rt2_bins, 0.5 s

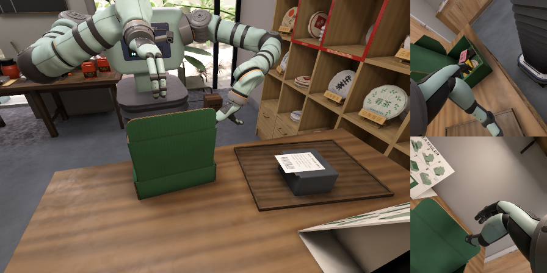R 581 -23 1176, 34 0 -94, 94 5 34, 39, tips 13 14 104, 18 65 106, 4 65 105. L 449 192 953, -2 17 -99, -11 98 17, 81, tips 13 31 89, 18 -110 90, 3 -111 91. Base. Camera 999 -61 1336, -79 26 -55, 32 95 0

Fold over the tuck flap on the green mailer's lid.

0 146 156 118 129 122 119 133 128 128 128 128 128 128 128 128 128 127 128 128 128 128 128 0 128 128 128 128 128 128 128 128 128 128 128 128
